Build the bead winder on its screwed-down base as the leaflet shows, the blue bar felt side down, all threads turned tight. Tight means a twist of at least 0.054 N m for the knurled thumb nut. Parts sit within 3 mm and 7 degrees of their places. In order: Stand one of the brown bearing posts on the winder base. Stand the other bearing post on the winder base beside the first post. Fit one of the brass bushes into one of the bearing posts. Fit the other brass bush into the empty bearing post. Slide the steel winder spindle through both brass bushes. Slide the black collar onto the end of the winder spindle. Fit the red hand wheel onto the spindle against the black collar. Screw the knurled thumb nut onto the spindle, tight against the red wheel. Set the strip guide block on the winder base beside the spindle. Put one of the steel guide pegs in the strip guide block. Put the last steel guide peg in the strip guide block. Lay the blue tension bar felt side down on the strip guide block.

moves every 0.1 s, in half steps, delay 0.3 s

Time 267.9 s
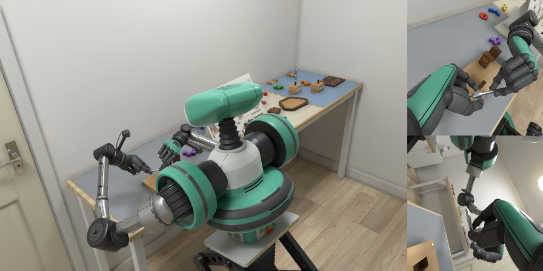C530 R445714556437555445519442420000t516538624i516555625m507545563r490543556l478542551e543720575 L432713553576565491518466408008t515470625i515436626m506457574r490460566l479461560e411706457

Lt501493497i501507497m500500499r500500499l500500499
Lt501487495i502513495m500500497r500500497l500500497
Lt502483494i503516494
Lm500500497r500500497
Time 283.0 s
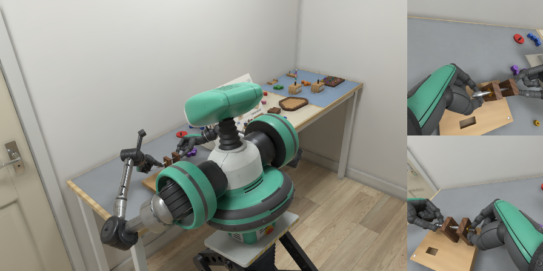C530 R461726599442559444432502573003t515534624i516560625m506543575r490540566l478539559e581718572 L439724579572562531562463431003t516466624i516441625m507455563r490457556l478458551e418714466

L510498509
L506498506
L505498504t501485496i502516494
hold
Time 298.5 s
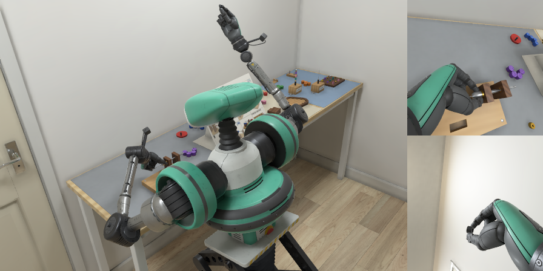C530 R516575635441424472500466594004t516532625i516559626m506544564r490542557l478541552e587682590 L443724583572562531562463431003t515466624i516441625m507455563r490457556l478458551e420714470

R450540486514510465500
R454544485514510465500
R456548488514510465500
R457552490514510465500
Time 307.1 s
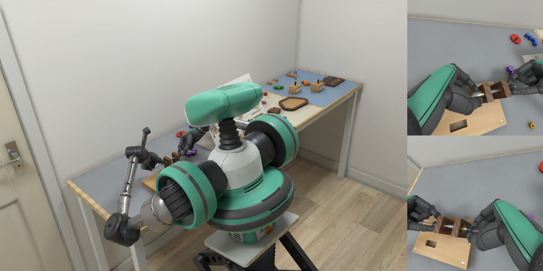C530 R462726602460563433439536570004t516533624i516559626m506544564r490542557l478541552e576701587 L443724583572562531562463431003t515466624i516441625m507455563r490457556l478458551e420714470

R496500494
hold
hold
hold
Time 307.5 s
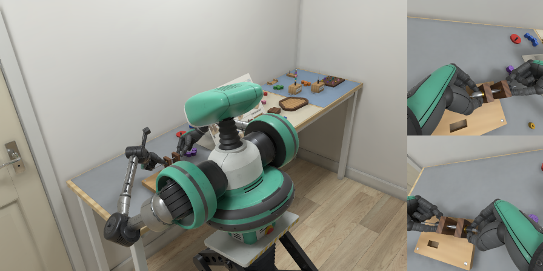C530 R461726601460563433439536570004t516533624i516559626m506544564r490542557l478541552e575701587 L443724583572562531562463431003t515466624i516441625m507455563r490457556l478458551e420714470

Rt500504499i501496499
Rt499500500i500499500
Rt500499500i500501500
Rt500498500i499502500
Rt500498500i499502500
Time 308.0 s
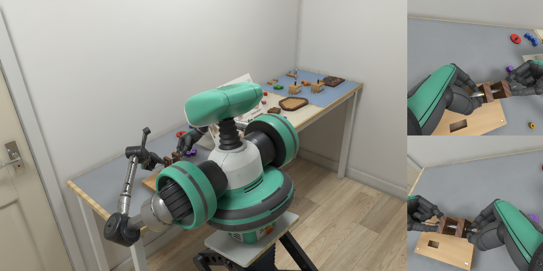C530 R461726601460563433439536570004t516533624i516559626m506544564r490542557l478541552e575701587 L443724583572562531562463431003t515466624i516441625m507455563r490457556l478458551e420714470

Rt500497500i499503500
Rt500493500i500509499m500500502r500498502l500499502
Ri500508499m500500504r500498504l501498503
Rt499497500r501497504l501499506
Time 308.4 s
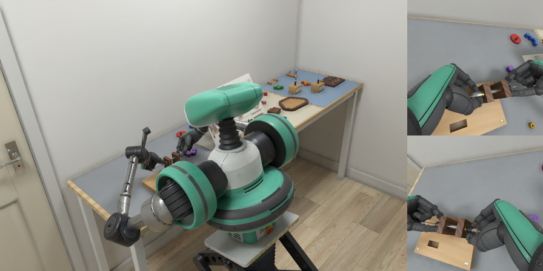C530 R461726601460563433439536570007t516531624i516561626m506544564r490542557l478541552e575701587 L443724583572562531562463431003t515466624i516441625m507455563r490457556l478458551e420714470

Rt499499500m500498505r500500506
R510496509m500498504r500500504l500500503
R527490526m500499504r500501503l500500502
R541472535497502503500t500494500i500505500r500500502
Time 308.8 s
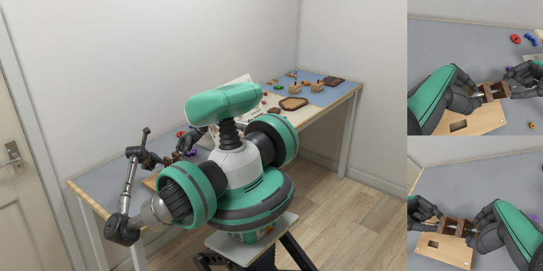C530 R461726601460563433439536570017t516524624i515569625m506544567r490540561l479539556e575701587 L443724583572562531562463431003t515466624i516441625m507455563r490457556l478458551e420714470

R547446530491506508500t500489500i500511500m500500502
R543434516486510512500t500484500i500515500m500501502
R535442501481514519500t500482500i500517500m500501502
R528454490475516524500t500485500i500514500
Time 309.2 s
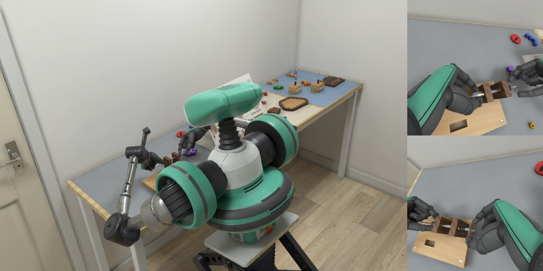C530 R466724605459562433439536571018t515524624i515571625m506543572r490540565l479539559e579699587 L443724583572562531562463431003t515466624i516441625m507455563r490457556l478458551e420714470

R528458486473516525500
R528458486473516525500
R528460484475516525500e557462472
R526460483475516525500e550474470
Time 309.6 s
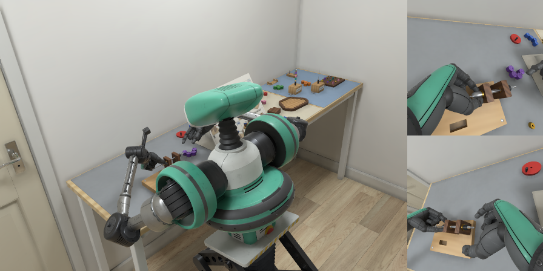C530 R473711606446548431441537572048t515504624i515590626m506543574r490540566l479539560e589693585 L443724583572562531562463431003t515466624i516441625m507455563r490457556l478458551e420714470

R526460485473516525500e540508462
R527462488473518525500e533540452
R529464488473518525500
R527464488473516525500
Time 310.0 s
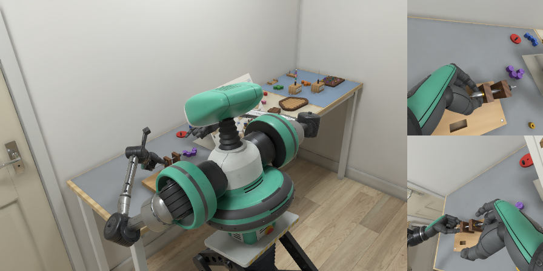C530 R478702603431524432443540572054t515500624i515594625m506544574r490540566l479539560e601686579 L443724583572562531562463431003t515466624i516441625m507455563r490457556l478458551e420714470

R524466491473516525500
R520468492474516523500
R518472491474514523500
R516472490473514525500
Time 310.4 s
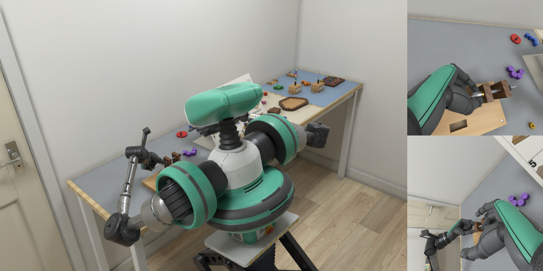C530 R483693601421498439444544571054t515500624i515594625m506544574r490540566l479539560e607695569 L443724583572562531562463431003t515466624i516441625m507455563r490457556l478458551e420714470

R515474494471514524500
R514476496471512524500
R512480496471512524500
R509482497471512524500 Lt501485495
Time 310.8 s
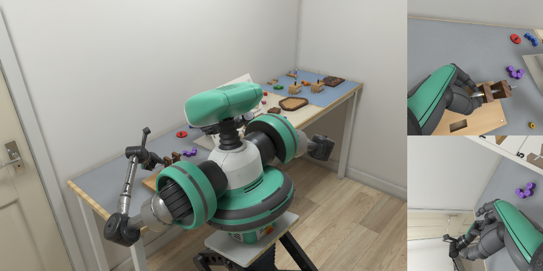C530 R486686600417474450444547568054t515500624i515594625m506544574r490540566l479539560e609704559 L443724583572562531562463431003t515466624i516441625m507455563r490457556l478458551e420714470

R507482498471512524500
R506484500471512524500
R506488502471510524500
R504490501471510524500
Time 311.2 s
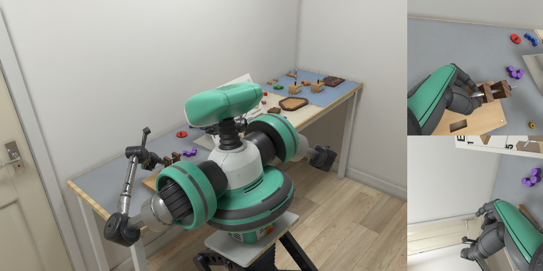C530 R489681600420451466442551563054t515500624i515594625m506544574r490540566l479539560e609711550 L443724583572562531562463431003t515466624i516441625m507455563r490457556l478458551e420714470

R501490503471510524500
R501490504471510524500
R500492506471510524500
R498494506470508526500
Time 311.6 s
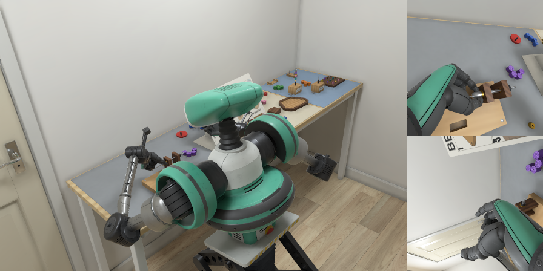C530 R490678601428432484437553557054t515500624i515594625m506544574r490540566l479539560e606717543 L443724583572562531562463431003t515466624i516441625m507455563r490457556l478458551e420714470

R498496508469508525500
R497496510469508524500
R497496510469508524500
R495496509471508524500
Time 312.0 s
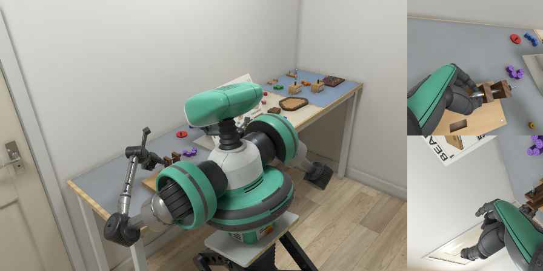C530 R491676602441419504431553550054t515500624i515594625m506544574r490540566l479539560e601723538 L443724583572562531562463431003t515466624i516441625m507455563r490457556l478458551e420714470

R494498511471508524500
R494500513471508524500
R493502515469508524500
R491502514469508524500
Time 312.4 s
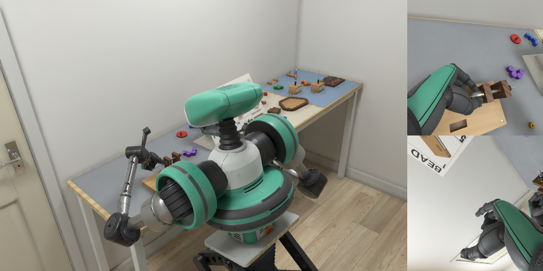C530 R490675605457414526425551542054t515500624i515594625m506544574r490540566l479539560e594729534 L443724583572562531562463431003t515466624i516441625m507455563r490457556l478458551e420714470

R491502514471508524500
R491504516471508524500e432528471
R490506518469508524500e430524471
R487508519469508525500e430520475
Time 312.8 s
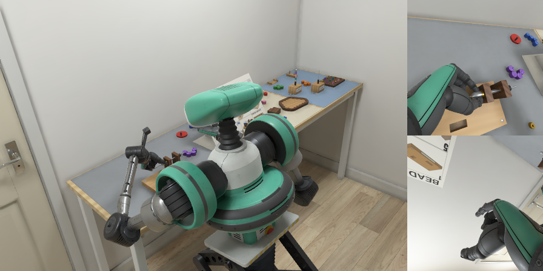C530 R489675609473416546419546537054t515500624i515594625m506544574r490540566l479539560e585735530 L443724583572562531562463431003t515466624i516441625m507455563r490457556l478458551e420714470

R487508519470508526500e437514486
R487508521471506524500e446510499
R487508521469506524500e454506512
R486510523469506524500e460504520
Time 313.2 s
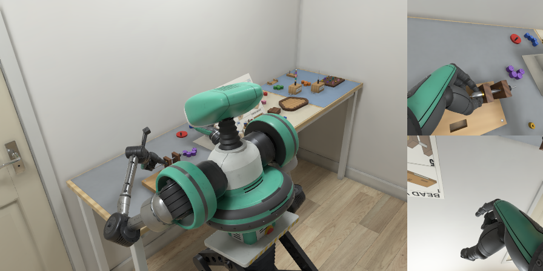C530 R487677613491424565413538532054t515500624i515594625m506544574r490540566l479539560e570740525 L443724583572562531562463431003t515466624i516441625m507455563r490457556l478458551e420714470

R484512524470508526500e462502527
R481514525470508526500e462500534
R481514525469508524500e464498539
R480518529469508524500e465496543
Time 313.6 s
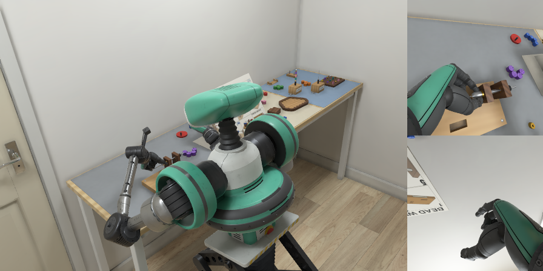C530 R485679618507440580409529530054t515500624i515594625m506544574r490540566l479539560e560741526 L443724583572562531562463431003t515466624i516441625m507455563r490457556l478458551e420714470

R477520530469508524500e465492548
R476522534469508524500e466490552
R476524536469508524500e466488554
R475528538469510524500e466484554
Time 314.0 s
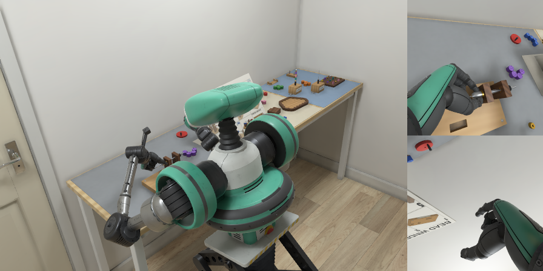C530 R482683624521460589407519530054t515500624i515594625m506544574r490540566l479539560e552741534 L443724583572562531562463431003t515466624i516441625m507455563r490457556l478458551e420714470

R472530539469510524500e467480555
R470530541469510524500e469476555
R469534543468510521500e469472555
R467536544468508521500e469470555
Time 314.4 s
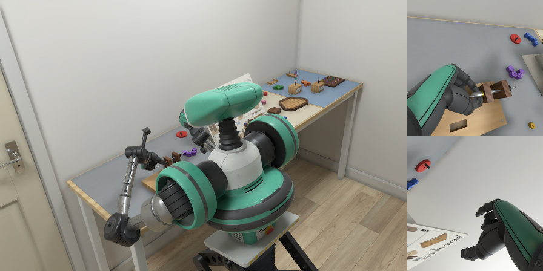C530 R477689631532485593406510534054t515500624i515594625m506544574r490540566l479539560e545738544 L443724583572562531562463431003t515466624i516441625m507455563r490457556l478458551e420714470

R466538546468510521500e472466554
R465540550468510521500e472464554
R464542551468510521500e472458552
R464546551468510521500e475456551
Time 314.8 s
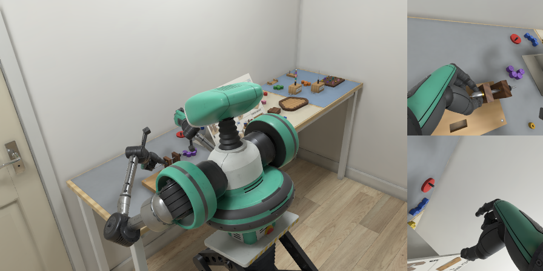C530 R471697640540511591408504540054t515500624i515594625m506544574r490540566l479539560e538733556 L443724583572562531562463431003t515466624i516441625m507455563r490457556l478458551e420714470

R464544553468510521500e474452548
R462546553468510521500e472450546
R464546553468510521500e470448541
R464546553468510521500e465446535
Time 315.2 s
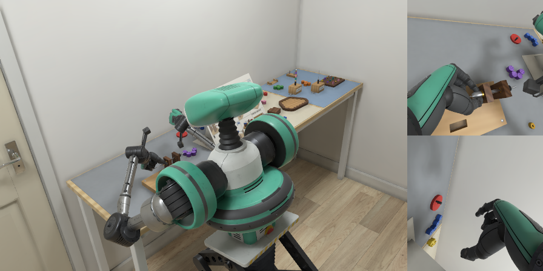C530 R464707650544537582412501547054t515500624i515594625m506544574r490540566l479539560e532724567 L443724583572562531562463431003t515466624i516441625m507455563r490457556l478458551e420714470

R462544551470510522500e466440533
R467538544473508518500e471440531
R476528534480506515500e479452520
R486518518488502511500
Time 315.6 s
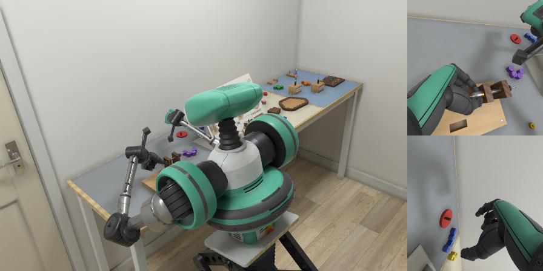C530 R458718661544560567417500555054t515500624i515594625m506544574r490540566l479539560e525713575 L443724583572562531562463431003t515466624i516441625m507455563r490457556l478458551e420714470

R492508506
hold
R500500500
R500500500500500500500
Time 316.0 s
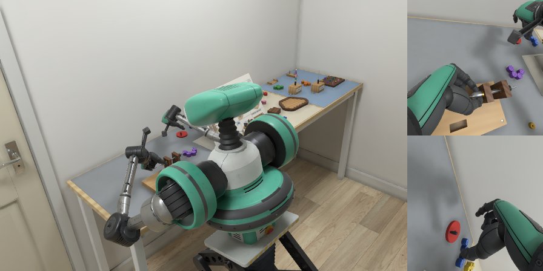C530 R453725668541573554420500560054t515500624i515594625m506544574r490540566l479539560e520703580 L443724583572562531562463431003t515466624i516441625m507455563r490457556l478458551e420714470

hold
hold
R510526514501500498500
R520552528
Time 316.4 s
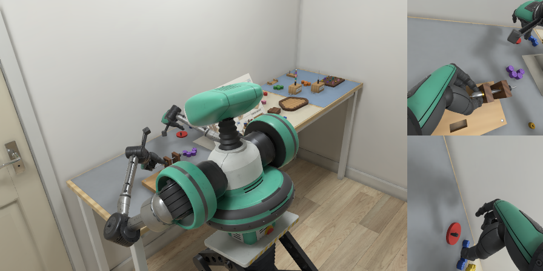C530 R452725668540574554420500560054t515500624i515594625m506544574r490540566l479539560e520703580 L443724583572562531562463431003t515466624i516441625m507455563r490457556l478458551e420714470

R527568534501502498500
R523564533501502498500
R517550525
R512532514
